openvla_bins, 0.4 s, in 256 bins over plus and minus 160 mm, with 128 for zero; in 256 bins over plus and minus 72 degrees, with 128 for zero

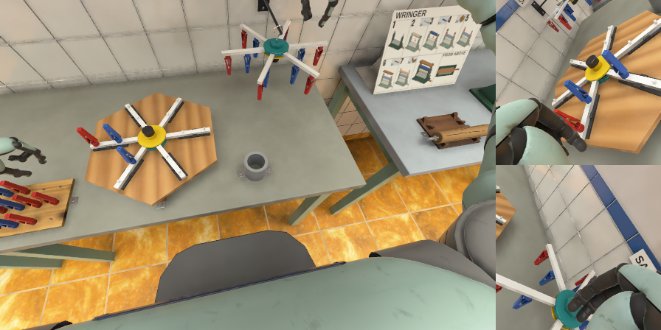R 153 -338 453, -2 47 88, -71 -62 32, 26, tips 13 20 105, 18 59 105, 3 59 105. L -489 3 451, -1 46 89, -50 77 -40, 13, tips 13 -22 104, 13 -57 105, 6 -37 62. Base. Camera 587, 2 -48 -88

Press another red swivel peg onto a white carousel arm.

128 128 128 128 128 128 82 128 128 128 128 128 128 128 128 128 102 148 143 127 114 103 41 128 128 128 128 128 128 128 128 128 128 128 128
